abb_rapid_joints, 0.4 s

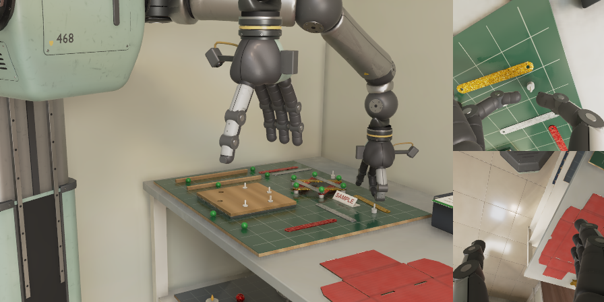R joints 120 11 -113 97 -70 27 85, 513 -21 308, 0 0 -100, 0 100 0, 126, tips 0 -75 145, 23 74 147, 0 74 147, -23 74 147. L joints 89 16 123 73 58 7 -57, 456 600 46, 1 0 -100, 57 -82 0, 19, tips 0 19 129, 23 -103 129, 0 -18 130, -23 -101 130. Torso joints 828. Base. Camera 948 -688 487, -58 78 -24, 81 59 0
T_ROB_R: MoveAbsJ [119.8,11.1,-113.1,96.8,-69.8,26.9,84.6], vmax, fine, tool0;
T_ROB_R: g_MoveTo 126.1;
T_ROB_R: Set_thumb [0.0,-75.3,145.1];
T_ROB_R: Set_index [23.0,73.6,146.7];
T_ROB_R: Set_middle [0.0,73.6,146.7];
T_ROB_R: Set_ring [-23.0,73.6,146.7];
T_ROB_L: MoveAbsJ [89.0,16.2,122.8,73.3,58.2,7.2,-57.4], vmax, fine, tool0;
T_ROB_L: g_MoveTo 19.3;
T_ROB_L: Set_thumb [0.0,19.5,129.1];
T_ROB_L: Set_index [23.0,-102.5,128.8];
T_ROB_L: Set_middle [0.0,-17.5,130.3];
T_ROB_L: Set_ring [-23.0,-101.5,130.3];
Set_torso [827.7];
Set_base [0.0,0.0,0.0];

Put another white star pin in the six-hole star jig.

T_ROB_L: MoveAbsJ [88.2,15.9,123.4,73.2,57.7,6.6,-57.1], vmax, fine, tool0;
T_ROB_L: g_MoveTo 19.4;
T_ROB_L: Set_thumb [0.0,19.3,129.2];
T_ROB_L: Set_index [23.0,-102.6,128.7];
T_ROB_L: Set_middle [0.0,-17.9,131.1];
T_ROB_L: Set_ring [-23.0,-103.1,129.5];
Set_base [0.0,-0.1,0.0];
